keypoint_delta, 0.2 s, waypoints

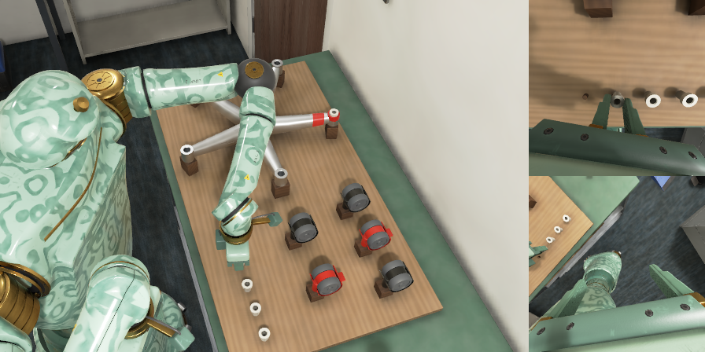R -184 883 325, 0 100 0, -20 0 -98, 110. L -51 1139 626, 0 100 1, 8 1 -100, 22. Base. Camera 1189, 1 80 61, 100 -1 0

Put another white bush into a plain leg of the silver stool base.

R500500500 L501500500497499522501500477
